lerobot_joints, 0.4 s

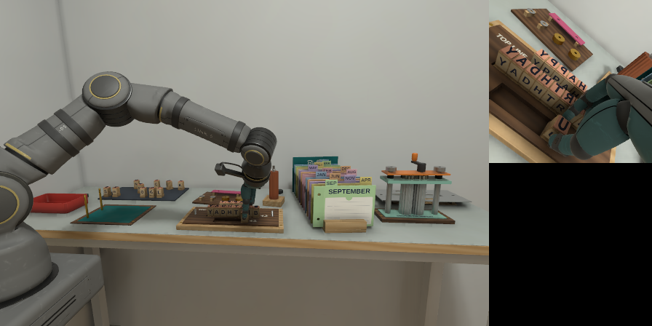R joints 37 46 -46 83 73 77 -97, 339 -394 40, 0 17 -99, 100 -1 0, 11, tips 13 23 105, 13 57 106, 6 36 59. Torso joints 441. Base. Camera -308 -474 292, 98 12 -18, 12 -99 -2
{"j1.pos": 37.1, "j2.pos": 46.3, "j3.pos": -46.1, "j4.pos": 82.7, "j5.pos": 72.9, "j6.pos": 77.5, "j7.pos": -97.4, "grip.pos": 14, "thumb_x.pos": 13.0, "thumb_y.pos": 22.5, "thumb_z.pos": 104.7, "index_x.pos": 13.0, "index_y.pos": 56.6, "index_z.pos": 105.8, "middle_x.pos": 5.5, "middle_y.pos": 36.0, "middle_z.pos": 59.2, "t1.pos": 440.9, "forward.pos": 0.0, "left.pos": 0.0, "turn_left.pos": 0.0}

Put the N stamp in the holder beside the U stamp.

{"j1.pos": 37.0, "j2.pos": 45.7, "j3.pos": -46.4, "j4.pos": 83.1, "j5.pos": 72.5, "j6.pos": 77.8, "j7.pos": -97.3, "grip.pos": 14, "thumb_x.pos": 13.0, "thumb_y.pos": 23.0, "thumb_z.pos": 104.7, "index_x.pos": 13.0, "index_y.pos": 56.6, "index_z.pos": 104.8, "middle_x.pos": 5.5, "middle_y.pos": 36.0, "middle_z.pos": 61.2, "t1.pos": 440.9, "forward.pos": -0.1, "left.pos": -0.1, "turn_left.pos": 0.0}
